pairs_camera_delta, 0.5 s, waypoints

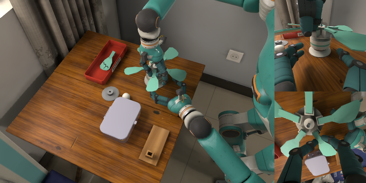R 61 -64 906, 12 65 75, 79 39 -47, 28, tips 0 -13 146, 12 10 147, -12 54 147. L 105 -26 951, -46 -63 62, 88 -41 24, 90, tips 0 54 145, 12 -52 146, -12 -53 146. Base. Camera 1451, -4 -57 -82

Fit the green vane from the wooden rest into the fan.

R: position x=+0 y=+2 z=+4 rotation rx=-0.1 ry=-0.2 rz=+0.1 grip=-14 thumb thumb_x=+0 thumb_y=+3 thumb_z=-2 index index_x=+0 index_y=-7 index_z=-2 middle middle_x=+0 middle_y=+0 middle_z=-1 | L: position x=+0 y=+0 z=+0 rotation rx=+0.1 ry=+0.1 rz=-0.3 grip=+1 thumb thumb_x=+0 thumb_y=+0 thumb_z=+0 index index_x=+0 index_y=+0 index_z=+0 middle middle_x=+0 middle_y=-1 middle_z=+0 | base forward=+0 left=+0 turn_left=+0.0
